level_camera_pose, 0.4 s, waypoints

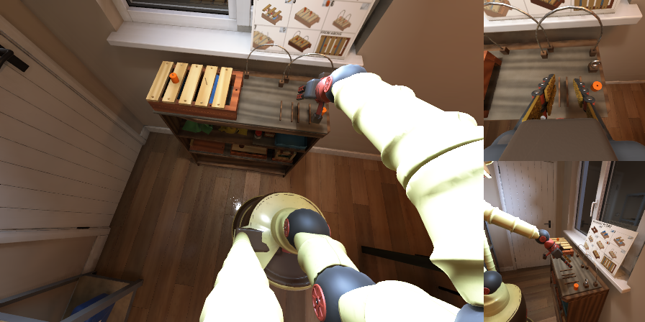R 253 486 463, 8 77 64, 99 1 -14, 40. Base. Camera 628, 0 93 36, 100 0 0
R563622366508577564599501486040 B500500500

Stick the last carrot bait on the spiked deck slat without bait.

R587627361509577563599500486040
